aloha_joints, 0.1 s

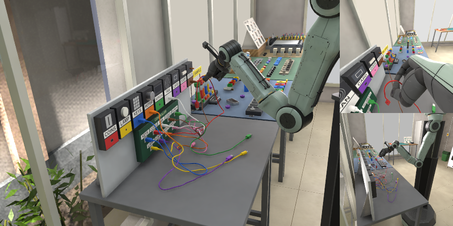R joints 64 9 125 -26 -87 79, 256 -539 1144, 43 -49 -76, -76 -66 -1, 0, tips 23 45 129, 26 63 131, 8 54 76, -13 51 68. Torso joints 778. Base. Camera 825 767 1550, -26 -89 -36, -95 31 -8
[1.123, 0.154, 2.187, -0.455, -1.522, 1.374, 0.00, 0.023, 0.045, 0.129, 0.026, 0.063, 0.131, 0.008, 0.054, 0.076, -0.013, 0.051, 0.068, 0.778, 0.000, 0.000, 0.000]

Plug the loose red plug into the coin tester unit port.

[1.159, 0.108, 2.271, -0.429, -1.545, 1.325, 0.00, 0.023, 0.054, 0.124, 0.027, 0.055, 0.127, 0.008, 0.053, 0.077, -0.013, 0.051, 0.068, 0.778, 0.000, 0.000, 0.000]
